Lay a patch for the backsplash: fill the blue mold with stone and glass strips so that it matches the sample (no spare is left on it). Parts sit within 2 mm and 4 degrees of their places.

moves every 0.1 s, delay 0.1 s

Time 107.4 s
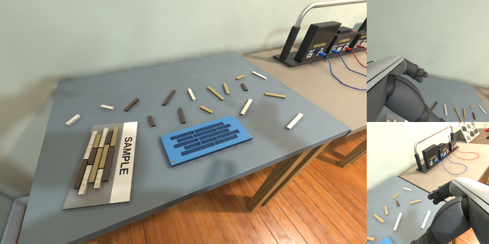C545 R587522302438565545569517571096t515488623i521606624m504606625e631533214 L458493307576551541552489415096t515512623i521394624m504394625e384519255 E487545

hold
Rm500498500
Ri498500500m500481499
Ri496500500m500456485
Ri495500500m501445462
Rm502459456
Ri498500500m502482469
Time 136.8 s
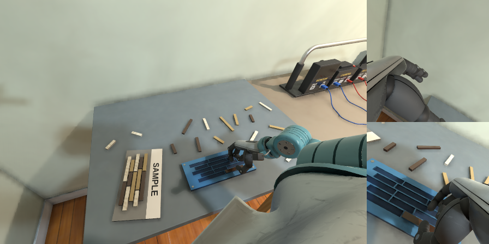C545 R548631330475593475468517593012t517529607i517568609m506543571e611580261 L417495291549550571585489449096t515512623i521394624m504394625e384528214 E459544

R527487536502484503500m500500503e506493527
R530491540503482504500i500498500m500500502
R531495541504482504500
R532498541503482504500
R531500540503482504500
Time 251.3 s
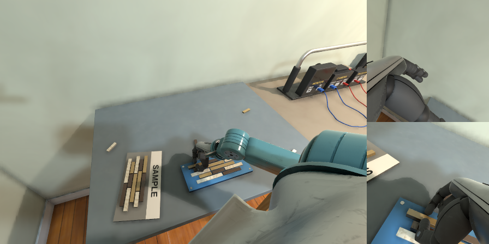C545 R513641334471593476478518596004t518532606i520558608m506545563e598593288 L416495293549551571585489449096t515512623i521394624m504394625e386532221 E459544

hold
R500501500i500504501
hold
Ri500503502
hold
Rt500501500
R500500500t500499500i499507502m500499503
R500497500t499500500i499508502m500500506
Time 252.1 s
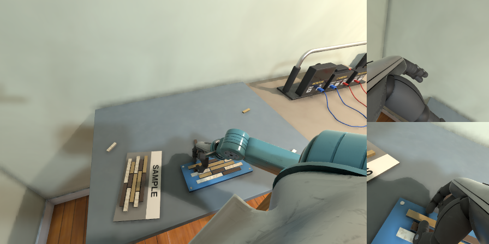C545 R513641334471593476478518596009t518529606i519562608m507544564e598593288 L416495293549551571585489449096t515512623i521394624m504394625e386532221 E459544

R501492500t499499500i498509501m500499507
R504484501t499494501i498509499m500500506
R509476501501499501500t499489502i498510499m500500505
R518470504502499502500t498488503i498510502
R527468505502498503500t499490502m500500502
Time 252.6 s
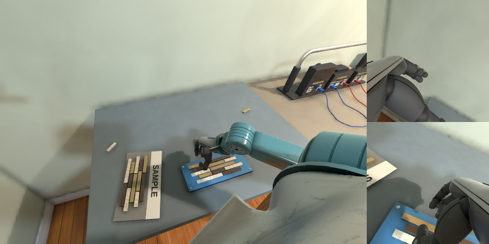C545 R517632334470592477477516596027t516519608i516578609m506544573e603588288 L416495293549550571585489449096t515512623i521394624m504394625e386532221 E459544

R535469507503498503500t499495501
R539472507503497504500
R542475508503497504500e519478466
R544479509503498504500e509493461
R546482509503498503500e498509460
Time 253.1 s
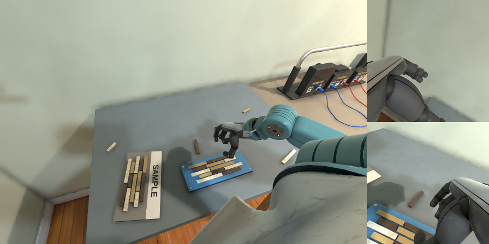C545 R537617338464591480472509596034t515514609i515581611m506544574e613576273 L416495293549550571585489449096t515512623i521394624m504394625e386532221 E459544

R546485509503498503500e491517466
R540489508e493511478
R532494506501499501500e498502489
R523496505e499501494
R515498503e498504497
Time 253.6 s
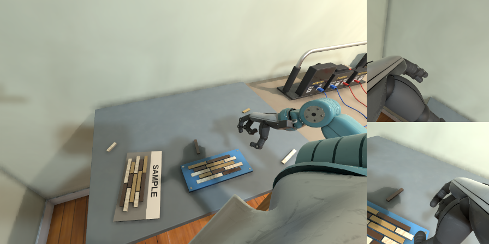C545 R556612342462591483469505595034t515514609i515581611m506544574e611580262 L416495293549551571585489449096t515512623i521394624m504394625e386532221 E459544

R507499501500500500500
hold
R500500500
hold
hold
